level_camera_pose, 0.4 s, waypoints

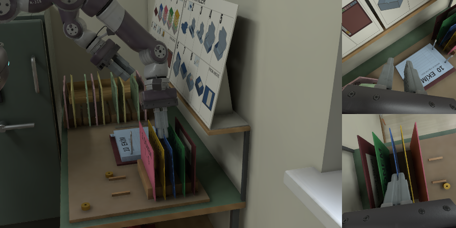R -30 469 1028, 10 92 -37, -97 1 -24, 1. L -151 378 1318, 73 68 -4, -39 37 -84, 24. Base. Camera 1391, -1 37 93, 100 2 0
R493617507510592463403501476001 L462594579573568496461537416024 B500500500

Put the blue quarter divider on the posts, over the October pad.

R487617506509592463403500476000
